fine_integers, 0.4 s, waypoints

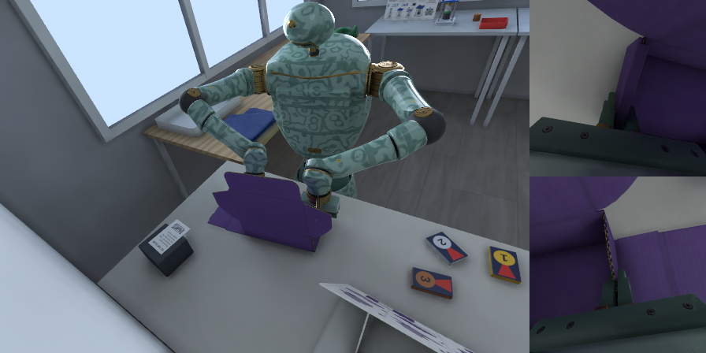R 561 -115 805, 50 2 -86, 2 -100 -2, 3. L 558 119 817, 7 2 -100, -1 -100 -2, 10. Base. Camera 1076 256 1508, -66 -38 -65, -37 91 -15
56135,-11471,80514,-30139,-244,-8105,285,55778,11864,81656,-31187,163,-1094,1035,0,0,0

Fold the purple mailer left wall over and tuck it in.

56057,-11528,79982,-30328,-475,-8081,0,57277,12448,81729,-30867,439,-5676,886,6,5,0
